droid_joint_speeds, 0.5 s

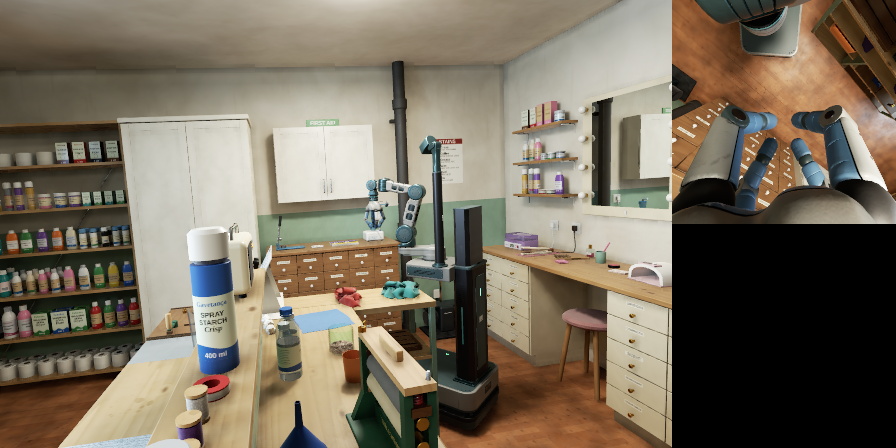R joints -25 8 -25 110 1 95 -32, 406 128 288, 0 0 -100, 66 75 0, 34, tips 0 -26 157, 27 0 158, 0 27 157, -26 0 158. Torso joints 587. Base. Camera -1081 2126 564, 67 -73 -10, -74 -67 -6

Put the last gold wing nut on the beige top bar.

[0.00, 0.00, -0.01, 0.00, -0.01, 0.00, 0.01, 0.79, 0.000, 0.000, 0.000, 0.000, 0.000, 0.000, 0.000, 0.000, 0.000, 0.000, 0.000, 0.000, 0.000, 0.290, 0.033, 0.461]
